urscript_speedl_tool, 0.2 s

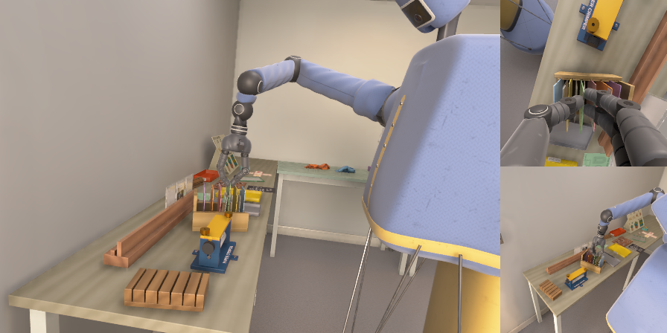R -53 239 1040, -9 100 -2, -98 -9 -19, 0, tips 0 -11 176, 15 9 178, -15 9 178. Camera 428, 2 17 99, 100 -9 0

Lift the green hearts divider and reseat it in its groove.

speedl(in_tool([0.000, 0.015, -0.083, 0.00, 0.00, 0.00]), a=5)
rq_move(255)
set_thumb([0.000, 0.000, 0.000])
set_index([0.000, 0.000, 0.000])
set_middle([0.000, 0.000, 0.000])
